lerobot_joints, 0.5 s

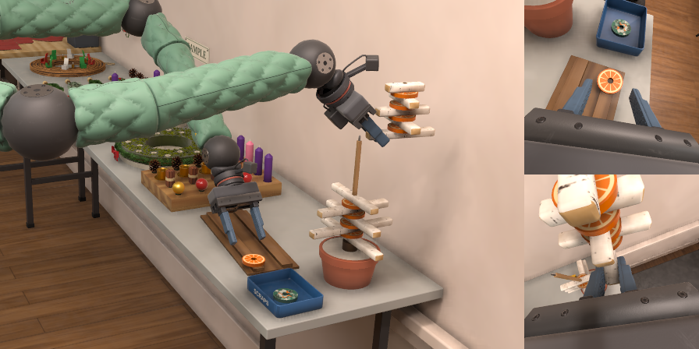R joints 89 17 -82 61 -110 53 -158, 1126 25 1114, 63 32 -70, 45 -89 0, 20. L joints 91 47 -120 99 -94 16 -1, 854 182 802, 42 -56 -71, -80 -60 0, 61. Torso joints 669. Camera 1139 -1582 1628, -14 93 -35, 99 16 4
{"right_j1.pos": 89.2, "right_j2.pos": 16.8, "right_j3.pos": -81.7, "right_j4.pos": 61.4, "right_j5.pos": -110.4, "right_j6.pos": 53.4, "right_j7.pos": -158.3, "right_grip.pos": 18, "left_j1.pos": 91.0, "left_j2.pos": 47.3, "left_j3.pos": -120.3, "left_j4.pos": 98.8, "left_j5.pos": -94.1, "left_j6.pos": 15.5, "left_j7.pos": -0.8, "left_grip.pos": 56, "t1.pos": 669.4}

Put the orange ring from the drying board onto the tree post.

{"right_j1.pos": 89.3, "right_j2.pos": 16.8, "right_j3.pos": -81.6, "right_j4.pos": 61.5, "right_j5.pos": -110.4, "right_j6.pos": 53.4, "right_j7.pos": -158.2, "right_grip.pos": 0, "left_j1.pos": 89.3, "left_j2.pos": 44.1, "left_j3.pos": -120.7, "left_j4.pos": 95.5, "left_j5.pos": -94.4, "left_j6.pos": 13.7, "left_j7.pos": -0.3, "left_grip.pos": 56, "t1.pos": 667.7}
